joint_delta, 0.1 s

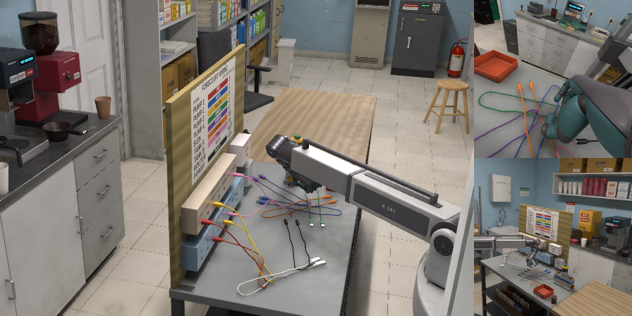R joints 35 91 233 -35 -108 149, 529 -496 91, 5 -37 -93, -100 4 -7, 10, tips 17 27 104, 17 69 105, 6 36 87, -8 32 78, -18 32 70. Torso joints 628. Base. Camera 293 1396 1028, 24 -89 -40, -96 -27 2

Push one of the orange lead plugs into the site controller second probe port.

R542487529513489534499t500500500i500500500m500500501r500500499l500500501 B500500500
